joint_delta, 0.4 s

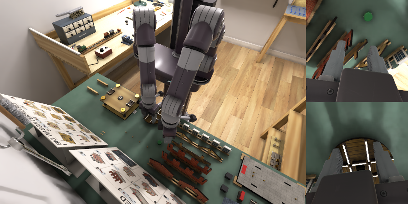R joints -41 29 32 92 1 27 39, 356 66 801, 0 1 -100, 1 -100 -1, 54. L joints 6 16 29 96 0 40 -65, 436 226 892, -1 0 -100, -86 -51 1, 39. Torso joints 640. Base. Camera 731 349 1508, -52 -36 -77, -58 82 1

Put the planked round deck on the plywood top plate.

R500500500500500501500471 B500500500
